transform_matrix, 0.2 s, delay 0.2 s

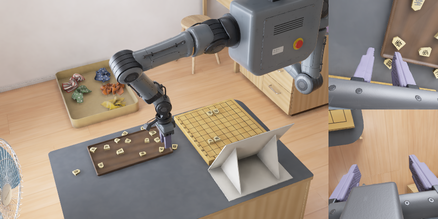R 376 -168 194, 25 21 -95, 97 -3 25, 94. L 153 413 77, 0 0 -100, 100 -5 0, 35. Base. Camera -1150 994 1305, 74 -33 -59, -45 -89 -7
right matrix: -0.023 0.968 0.251 0.376 0.978 -0.031 0.207 -0.168 0.208 0.250 -0.946 0.194; gripper: 0.094
left matrix: 0.053 0.999 -0.003 0.153 0.999 -0.053 -0.001 0.413 -0.001 -0.003 -1.000 0.077; gripper: 0.035
base: 0.000 0.000 0.000

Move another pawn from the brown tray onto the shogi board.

right matrix: -0.022 0.968 0.251 0.376 0.978 -0.031 0.206 -0.168 0.208 0.250 -0.946 0.194
left matrix: 0.047 0.999 -0.002 0.182 0.999 -0.047 -0.002 0.519 -0.002 -0.002 -1.000 0.076
